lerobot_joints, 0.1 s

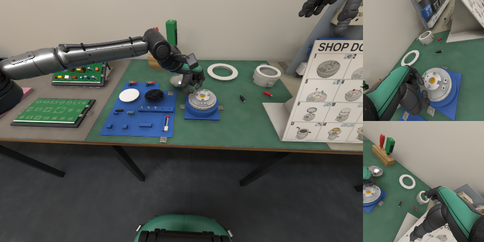R joints 143 64 -96 103 89 -85 39, 542 -274 1101, 1 0 -100, 100 0 1, 96, tips 15 -12 123, 21 106 124, 4 106 125, -13 107 122, -28 104 102. L joints 107 31 -95 91 86 -47 20, 592 -24 861, -6 -12 -99, -72 69 -4, 6, tips 18 -32 107, 18 -62 108, 7 -43 74, -10 -40 66, -21 -39 60. Torso joints 152. Base. Head 3 37. Camera 192 4 1183, 62 4 -78, 4 -100 -1
{"right_j1.pos": 143.0, "right_j2.pos": 64.2, "right_j3.pos": -96.1, "right_j4.pos": 103.3, "right_j5.pos": 89.3, "right_j6.pos": -85.3, "right_j7.pos": 39.2, "right_grip.pos": 100, "right_thumb_x.pos": 15.0, "right_thumb_y.pos": -12.1, "right_thumb_z.pos": 123.1, "right_index_x.pos": 21.1, "right_index_y.pos": 105.7, "right_index_z.pos": 124.2, "right_middle_x.pos": 4.0, "right_middle_y.pos": 106.4, "right_middle_z.pos": 125.3, "right_ring_x.pos": -12.5, "right_ring_y.pos": 106.8, "right_ring_z.pos": 121.6, "right_little_x.pos": -28.2, "right_little_y.pos": 104.4, "right_little_z.pos": 102.2, "left_j1.pos": 106.8, "left_j2.pos": 31.5, "left_j3.pos": -94.9, "left_j4.pos": 91.0, "left_j5.pos": 86.0, "left_j6.pos": -46.9, "left_j7.pos": 20.5, "left_grip.pos": 6, "left_thumb_x.pos": 17.7, "left_thumb_y.pos": -31.6, "left_thumb_z.pos": 106.6, "left_index_x.pos": 18.2, "left_index_y.pos": -61.9, "left_index_z.pos": 108.0, "left_middle_x.pos": 6.5, "left_middle_y.pos": -43.4, "left_middle_z.pos": 74.1, "left_ring_x.pos": -10.2, "left_ring_y.pos": -40.3, "left_ring_z.pos": 65.8, "left_little_x.pos": -21.0, "left_little_y.pos": -38.9, "left_little_z.pos": 59.5, "t1.pos": 152.4, "forward.pos": 0.0, "left.pos": 0.0, "turn_left.pos": 0.0, "pan.pos": 2.6, "tilt.pos": 37.4}

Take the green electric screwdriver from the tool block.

{"right_j1.pos": 143.0, "right_j2.pos": 64.2, "right_j3.pos": -96.2, "right_j4.pos": 103.3, "right_j5.pos": 89.2, "right_j6.pos": -85.3, "right_j7.pos": 39.2, "right_grip.pos": 100, "right_thumb_x.pos": 14.9, "right_thumb_y.pos": -12.0, "right_thumb_z.pos": 123.1, "right_index_x.pos": 21.1, "right_index_y.pos": 105.6, "right_index_z.pos": 124.2, "right_middle_x.pos": 3.9, "right_middle_y.pos": 106.3, "right_middle_z.pos": 125.3, "right_ring_x.pos": -12.6, "right_ring_y.pos": 106.7, "right_ring_z.pos": 121.6, "right_little_x.pos": -28.2, "right_little_y.pos": 104.3, "right_little_z.pos": 102.2, "left_j1.pos": 111.8, "left_j2.pos": 37.2, "left_j3.pos": -95.8, "left_j4.pos": 97.0, "left_j5.pos": 84.9, "left_j6.pos": -50.0, "left_j7.pos": 26.7, "left_grip.pos": 7, "left_thumb_x.pos": 17.8, "left_thumb_y.pos": -31.5, "left_thumb_z.pos": 106.7, "left_index_x.pos": 18.2, "left_index_y.pos": -61.9, "left_index_z.pos": 107.9, "left_middle_x.pos": 5.7, "left_middle_y.pos": -43.4, "left_middle_z.pos": 73.8, "left_ring_x.pos": -10.3, "left_ring_y.pos": -40.3, "left_ring_z.pos": 65.7, "left_little_x.pos": -20.6, "left_little_y.pos": -38.7, "left_little_z.pos": 59.8, "t1.pos": 152.8, "forward.pos": 0.0, "left.pos": 0.0, "turn_left.pos": 0.0, "pan.pos": 2.6, "tilt.pos": 37.2}
